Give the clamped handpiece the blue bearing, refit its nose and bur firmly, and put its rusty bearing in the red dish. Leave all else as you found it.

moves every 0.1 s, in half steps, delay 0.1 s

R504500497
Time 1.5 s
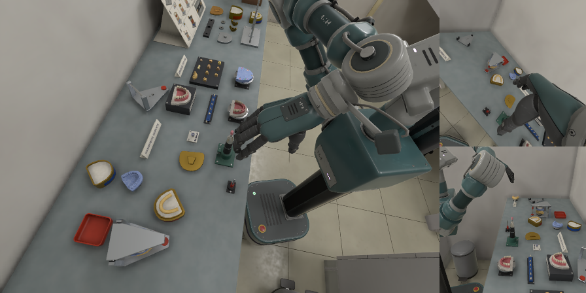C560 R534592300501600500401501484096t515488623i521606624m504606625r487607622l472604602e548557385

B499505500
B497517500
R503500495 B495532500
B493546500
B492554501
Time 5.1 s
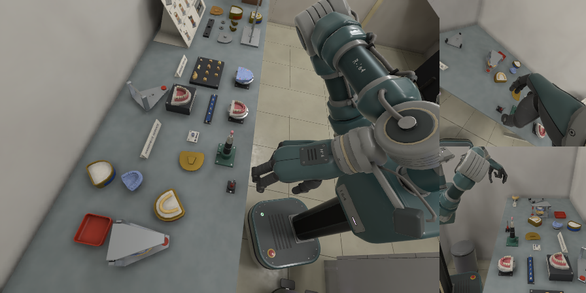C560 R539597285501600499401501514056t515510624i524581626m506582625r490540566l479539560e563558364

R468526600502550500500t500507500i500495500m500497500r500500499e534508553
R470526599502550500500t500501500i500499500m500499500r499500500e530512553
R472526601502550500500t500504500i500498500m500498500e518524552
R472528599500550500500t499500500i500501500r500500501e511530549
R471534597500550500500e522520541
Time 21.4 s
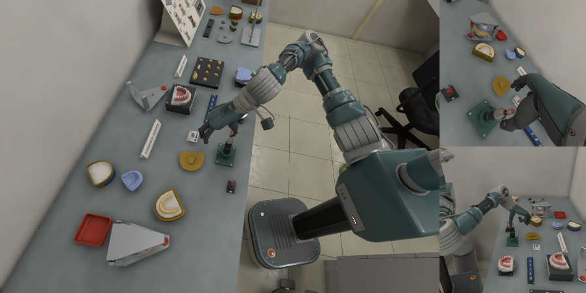C560 R513642338500600500403500474078t513499624i523592626m506592625r490540566l478539560e586604411

R468498480
R476498472t505505501e477474484
R497498462t506504501
R517496470t504502501
R529498493t501500500
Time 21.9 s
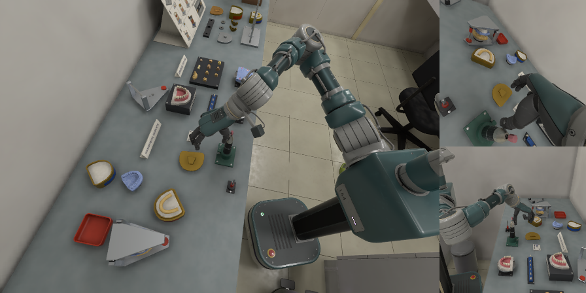C560 R507642331501600500404500473074t516502624i523592626m506592625r490540566l478539560e579598407

R535500512498500500500t499499500
R534500518
R533502522t495491499
R527502525t491487499
R513502526t488488498
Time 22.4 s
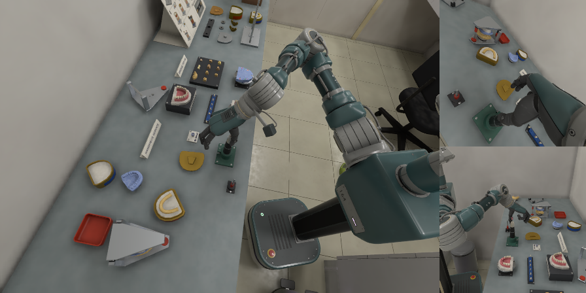C560 R515642333500600499403500474072t523505625i523592626m506592625r490540566l478539560e583602410

R490500524t490495499
R477498508t499501500
R472498491t503503501
R470498481t504504501
R468498480
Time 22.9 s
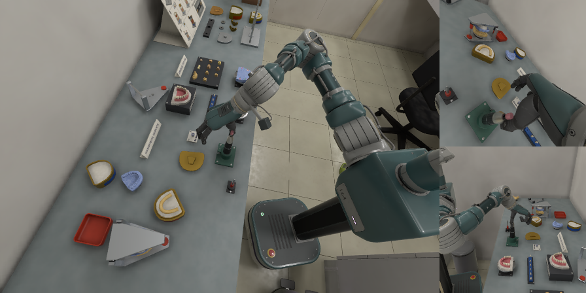C560 R511642337501600499404501474080t511497624i523592626m506592625r490540566l478539560e584603411

R477498474t506506501e477474484
R497498464t507505501
R517496470t505503500
R529498493t501500500
R534500510t499499500
